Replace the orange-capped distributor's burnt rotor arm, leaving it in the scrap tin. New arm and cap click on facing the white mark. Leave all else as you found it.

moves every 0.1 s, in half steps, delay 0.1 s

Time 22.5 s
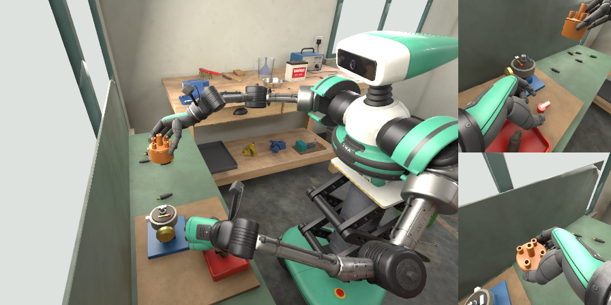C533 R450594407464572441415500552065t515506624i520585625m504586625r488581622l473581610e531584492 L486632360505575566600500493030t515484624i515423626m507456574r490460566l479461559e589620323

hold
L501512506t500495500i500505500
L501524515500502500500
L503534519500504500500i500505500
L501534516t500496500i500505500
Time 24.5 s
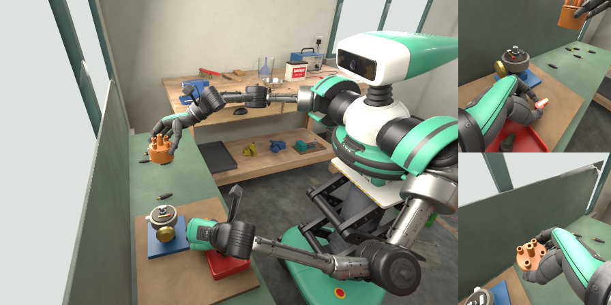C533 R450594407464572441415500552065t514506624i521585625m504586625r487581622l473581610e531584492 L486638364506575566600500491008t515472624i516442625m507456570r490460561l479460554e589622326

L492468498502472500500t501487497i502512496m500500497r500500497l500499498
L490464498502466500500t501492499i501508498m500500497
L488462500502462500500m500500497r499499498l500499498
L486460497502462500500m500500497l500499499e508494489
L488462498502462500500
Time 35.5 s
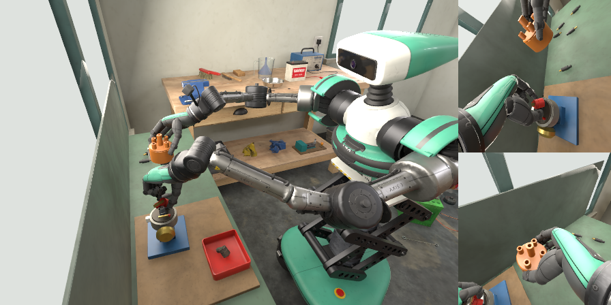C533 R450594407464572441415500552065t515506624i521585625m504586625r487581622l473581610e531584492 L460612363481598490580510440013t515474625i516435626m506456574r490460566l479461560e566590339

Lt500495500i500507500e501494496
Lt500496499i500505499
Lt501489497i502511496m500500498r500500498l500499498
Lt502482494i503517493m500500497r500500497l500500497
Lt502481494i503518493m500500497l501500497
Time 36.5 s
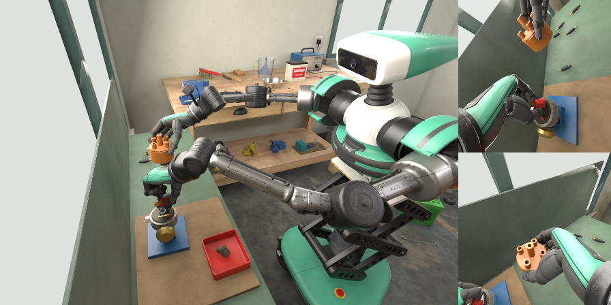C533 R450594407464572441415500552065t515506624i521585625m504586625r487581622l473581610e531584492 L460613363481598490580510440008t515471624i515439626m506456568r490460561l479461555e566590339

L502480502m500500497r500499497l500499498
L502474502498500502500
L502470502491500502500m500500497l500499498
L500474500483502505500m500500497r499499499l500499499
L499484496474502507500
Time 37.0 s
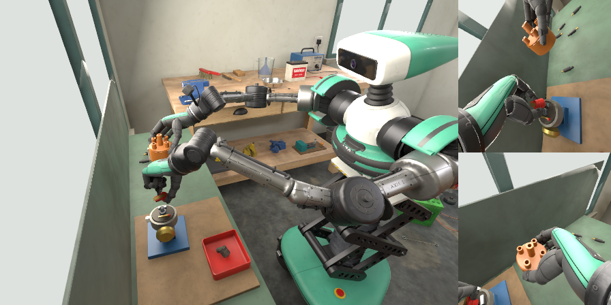C533 R450594407464572441415500552065t515506624i521585625m504586625r487581622l473581610e531584492 L460607364480597486580508440008t515471624i515439626m506455564r491459557l479459552e565587339

L499494494469502510500
L499498494467502512500r500499499l500499499
L499502494467502512500
L499504494467502512500
Rt501548488m502484497r501493499 L499508496469502510500
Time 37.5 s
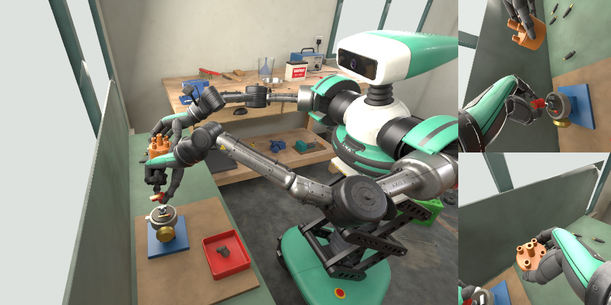C533 R450594407464572441415500552065t515506624i521585625m504586625r487581622l473581610e531584492 L459606361471588462578499438008t515470624i515439626m506455563r490458556l478458551e566587338

L501508496474502507500
L501506496483502505500
L500502498491502504500
L500502498496500501500
hold
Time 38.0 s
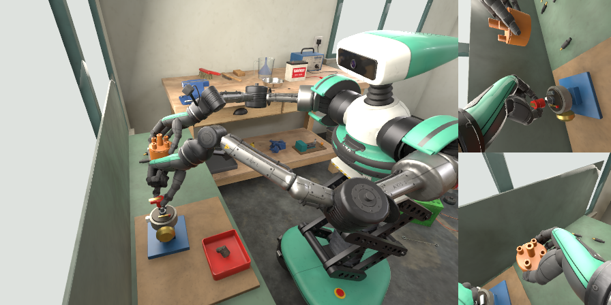C533 R450594407464572441415500552065t514505624i521585625m505586625r488581622l473581610e531584492 L458607360465578448577492437008t515470624i515439626m506455563r490458556l478458551e567588337

hold
hold
L502500500500502502500
L502504500502506502500
L502508500502506500500
Rt503548488 L500510500
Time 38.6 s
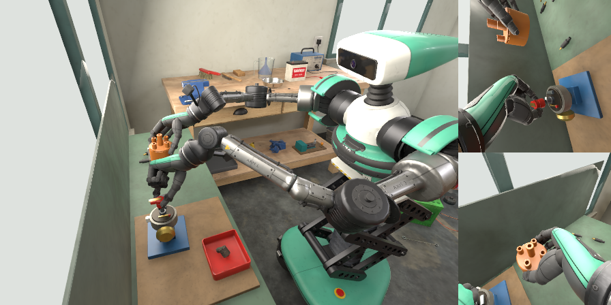C533 R450594407464572441415500552065t514505624i521585625m505586625r488581622l473581610e531584492 L458607359465578448577492437008t515470624i515439626m506455563r490458556l478458551e567588336

L500510500500502500500
L500510500
L502510500
L502510500
L500510500
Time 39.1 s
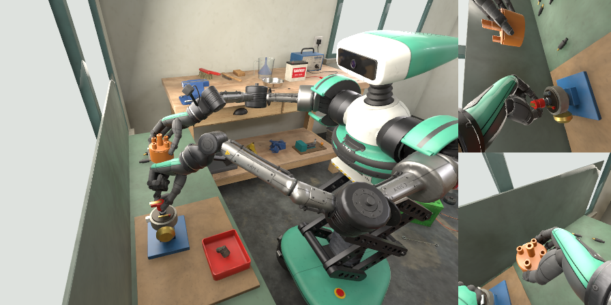C533 R450594407464572441415500552065t514505624i521585625m505586625r488581622l473581610e531584492 L458611360464578450575493434008t515470624i515439626m506455563r490458556l478458551e567590336

Rt504548488m500484497 L500510500
hold
L500504498
L500500498
hold
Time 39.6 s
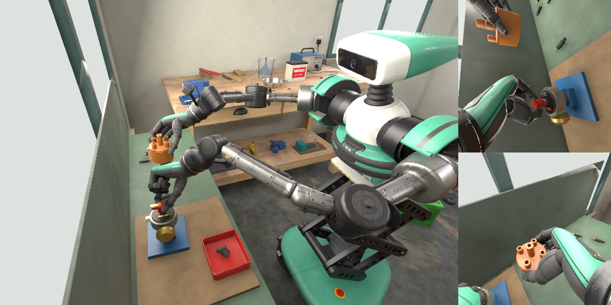C533 R450594407464572441415500552065t515505624i521585625m504586625r488580622l473581610e531584492 L458613360464578450575493434008t515470624i515439626m506455563r490458556l478458551e568591336

hold
hold
hold
L500500498
L501500496
hold
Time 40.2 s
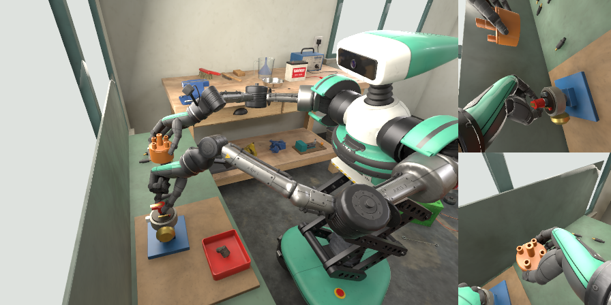C533 R450594407464572441415500552065t515505624i521585625m504586625r488580622l473581610e531584492 L458613360464578450575493434008t515470624i515439626m506455563r490458556l478458551e568591336

hold
hold
L500502498t502474490i505526489r500499500
L500506498t502472489i505528487
L500510498
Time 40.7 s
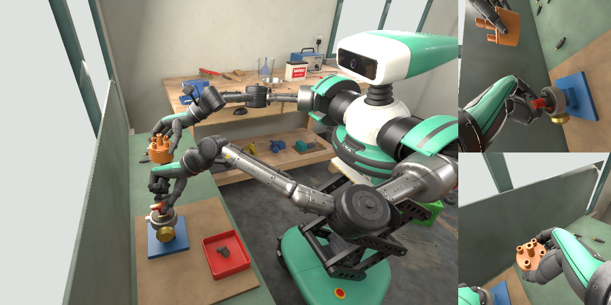C533 R450594407464572441415500552065t515505624i521585625m504586625r488580622l473581610e531584492 L458613359463578449575493434007t515469624i515439626m506455563r490457556l478458551e568591335

L500512498
L500516498
L500520498
L500522498
L500524498t507474490i504529487
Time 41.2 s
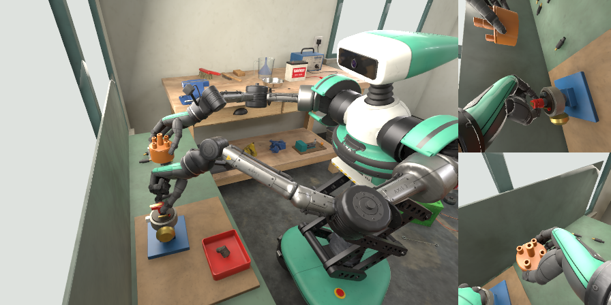C533 R450594407464572441415500552065t515505624i521585625m504586625r488580622l473581610e531584492 L458613360463578449575494434006t511468624i517439626m506455563r490457556l478458551e568592335

L499526496
L498500498500500498500t509473490
hold
L498502498
hold
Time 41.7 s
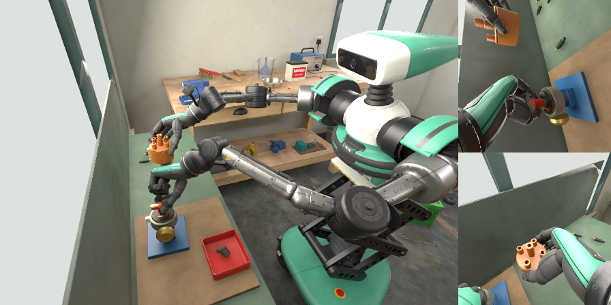C533 R449594407464572441415500552065t515505624i521585625m504586625r488580622l473581610e531584492 L458614360463578450575493434007t512469624i516440626m506455563r490457556l478458551e568592335

hold
R500500500
L500502498500500498500t504484495i502516494
Lt500498500i500501500
L500500498t500501500i500499500
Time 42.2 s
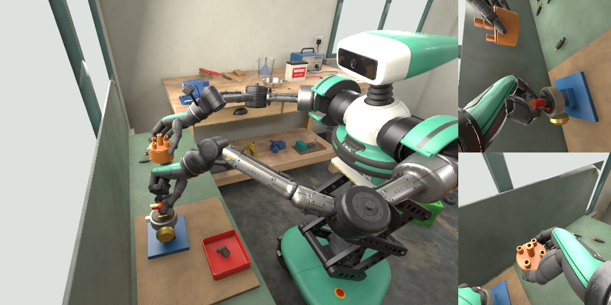C533 R450594407464572441415500552065t515505624i521585625m504586625r488580622l473581610e531584492 L458613360463578450575493434007t513469624i516439626m506455563r490457556l478458551e568592335

Lt500501500i500499500
L502496498t500502500i500499500
L506490503t500502500i500498500
L507478503t501507500i500492499m500500502r500501502l500501501
L509464506t501512500i499486498m500500506r500501504l501502505
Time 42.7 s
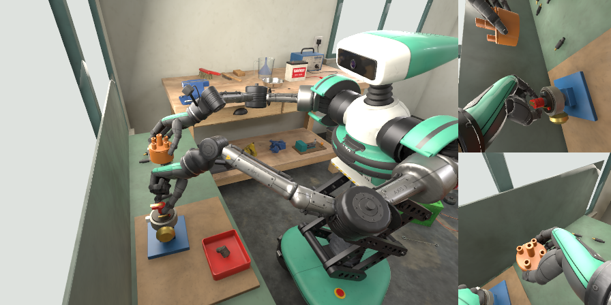C533 R449594407464572441415500552065t515505624i521585625m504586625r488580622l473581610e531584492 L459613360464578450575493434013t513472624i516434626m506455563r490457556l478458551e568592335

L509458506t501515500i499483499l500502504
L507460505t501517500i499484500m500500506r500502506l501502504
R503500484 L510466490t501518500i500485500m500500505r500501505l500501505
R509500455 L518480459t501518500i500485500m500501505r500501505
R517500422502500498500 L529494424t500517499i500485500r500500502
